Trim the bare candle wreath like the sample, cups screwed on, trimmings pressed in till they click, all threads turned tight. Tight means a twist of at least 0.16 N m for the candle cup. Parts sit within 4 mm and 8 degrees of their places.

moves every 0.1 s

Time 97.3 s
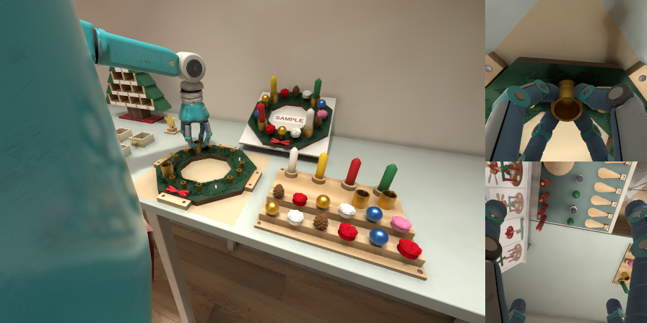C531 R629476233501600500445500584126t500427623i572500623m500572623r428500623e605442168 L469569393500600500541500591022t500519623i518500623m500483623r482500623e417496346 E557531

L500498499500552500500
L500498499500552500500
L500498499499552500500
L500498499499552499500i486501493m500514493r515501493
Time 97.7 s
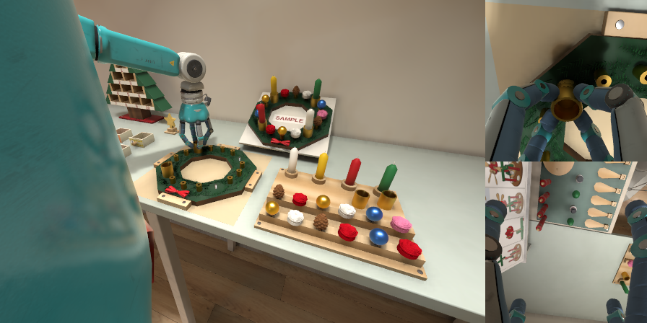C531 R628477233501600500445500583126t500427623i572500623m500572623r428500623e604443167 L467570392500600500593500536022t500519623i518500623m500483623r482500623e416494345 E557531

L500498499500552499500t500488495i484501492m500516492r516501492
L500498499500552500500t500487494i482501491m500518491r518501491e500500500
L500498499500552500500t500487493i482501490m500519490r519501490
L500498499499551500500i482501490r519501490
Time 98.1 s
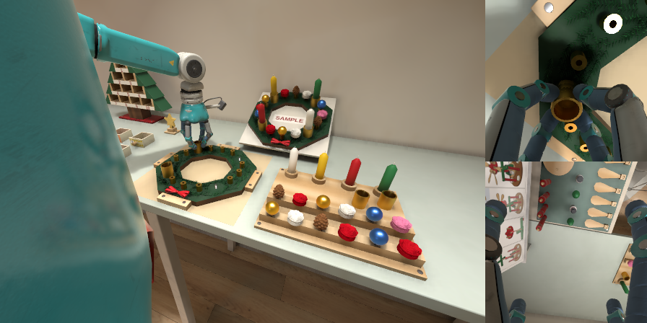C531 R628477233501600500445500583126t500427623i572500623m500572623r428500623e604443167 L467570392500600500591500459022t500518623i517500623m500483623r482500623e416493345 E557531

L500498499499552500500i482501490r519501490
L500498499500552500500t500489494i484501491m500517491r517501491
L500498499500552500500t500487494i482501491m500519490r519501490
L500498499500552500500t500491496i487501494m500514494r514501494
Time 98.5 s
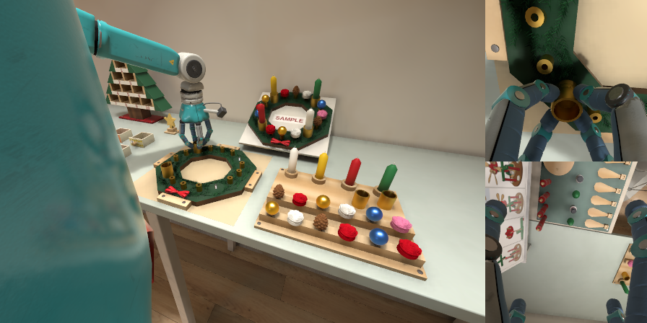C531 R628477233501600500445500583126t500427623i572500623m500572623r428500623e604443167 L467570392500600500536500407022t500518623i517500623m500483623r482500623e416491346 E557531

L500498499499552500500t500490496i486501493m500515493r516501493
L499498499499552500500t500488494i484501491m500517491r517501491
L499498499500548500500t500487494i482501491m500519490r520501490e499499500
L499498499500530500500t500489495i485501493m500516492r517501492
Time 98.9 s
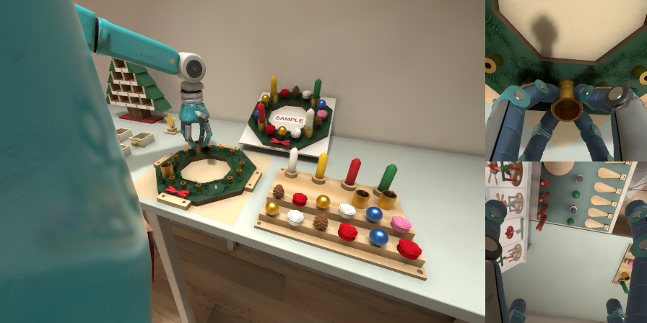C531 R630476233501600500445500584126t500427623i572500623m500572623r428500623e605443167 L469569393500600500461500408022t500518623i517500623m500483623r482500623e418489348 E557531

L499498499500511500500t500491496i488501495m500513494r514501494
Li487501494
Li487501494
Lt500493497i490501495m500510495r511501495
L500498499500499500500t500498499i497500499m500504499r504500499
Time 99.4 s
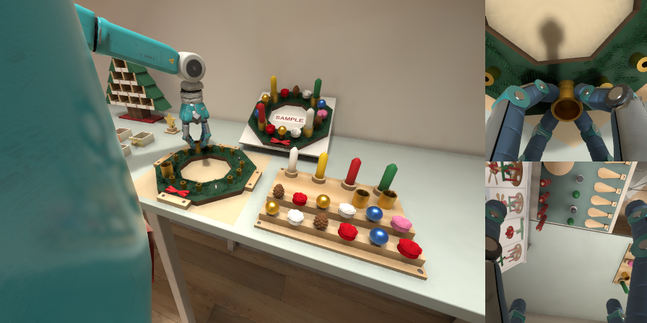C531 R629476233501600500445500584126t500427623i572500623m500572623r428500623e605442168 L469569393500600500452500412022t500519623i518500623m500483623r482500624e418489348 E557531

L500498499500496500500t500501500i501500500m500499500r499500500
L499498499500488500500t500502500i502500500m500498500r498500500
L499498500500479500500t500503500i503500500m500497500r497500500
L499499500500466500500t500504500i504500500m500496500r496500500
